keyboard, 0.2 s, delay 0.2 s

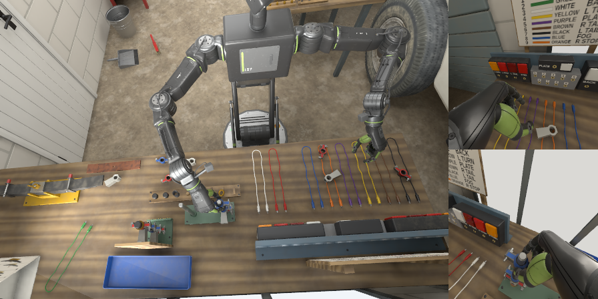R -120 944 189, 44 90 7, 16 0 -99, 15, tips 16 26 124, 15 66 126, 7 45 63, -10 43 56, -22 42 51. L 454 952 371, -37 89 -28, -61 0 79, 24, tips 15 -20 124, 15 -74 125, 7 -43 74, -10 -41 65, -21 -40 59. Base. Camera 1167, -10 91 41, 99 11 0

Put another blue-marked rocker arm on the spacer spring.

R> f12 x15 thumb -1 -8 3 index -1 8 3
